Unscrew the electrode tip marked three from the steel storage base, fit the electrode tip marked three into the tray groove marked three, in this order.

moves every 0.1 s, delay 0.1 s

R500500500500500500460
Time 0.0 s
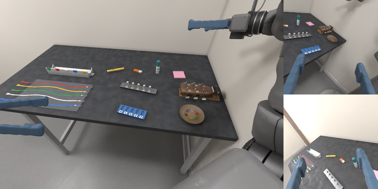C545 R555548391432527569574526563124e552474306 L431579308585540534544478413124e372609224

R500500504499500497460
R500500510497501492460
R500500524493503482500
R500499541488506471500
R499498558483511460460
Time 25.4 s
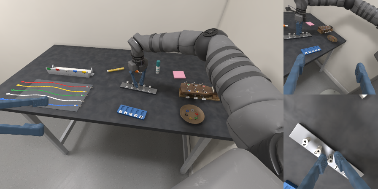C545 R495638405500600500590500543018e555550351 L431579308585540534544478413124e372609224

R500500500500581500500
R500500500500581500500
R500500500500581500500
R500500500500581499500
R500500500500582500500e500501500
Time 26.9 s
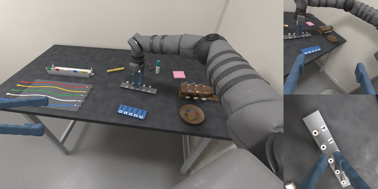C545 R495638405500600500443500418018e556554351 L431579308585540534544478413124e372609224

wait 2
R500500500500498500482
R500500500500492500500
R500500500500471500500
R500500500500449500500
R500500500500431500500
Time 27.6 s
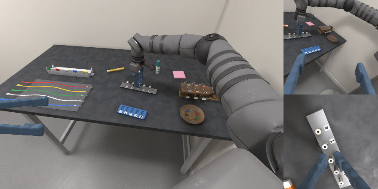C545 R495638405500600500456500410013e556553351 L431579308585540534544478413124e372609224

R500500500500423500500
R500499500500420500500
R500499500500419500500
R500499500500419500500
R500499500500418500500
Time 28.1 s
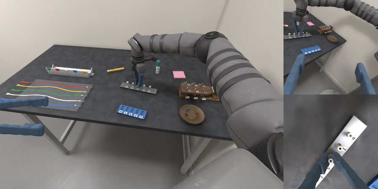C545 R495638405500600500547500412009e556552351 L431579308585540534544478413124e372609224

R500499500500418500500
R500499500500418500500
R500499500500419500500
R500499500500419500500
R500499500500419500500
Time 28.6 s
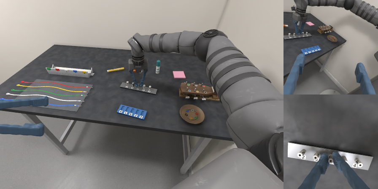C545 R495638405500600500599500516009e555550351 L431579308585540534544478413124e371609224

R500499500500418500500
R500499500500418500500
R500499500500418500500
R500499500500419500500
R500499500500419500500
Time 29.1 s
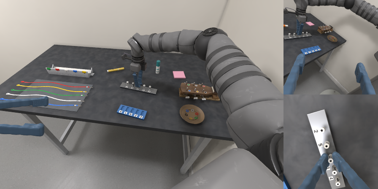C545 R495638405500600500539500592009e554549351 L431579308585540534544478413124e371609224

R500499500500419500500
R500499500500419500500
R500499500499418500500
R500499500499418500500
R500499500500418500500
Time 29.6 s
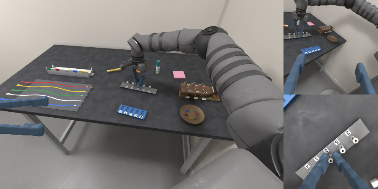C545 R495638405500600500426500567009e554548351 L431579308585540534544478413124e371609224

R500499500500423500500
R500499500500444500500
R500499500500468500500
hold
hold
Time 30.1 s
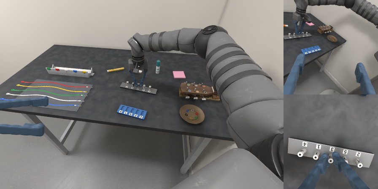C545 R495638405500600500400500494009e554547351 L431579308585540534544478413124e372609224

hold
hold
R500499500500502500510
R500499500500507500509
R500499500500527500500
R500500500500548500500
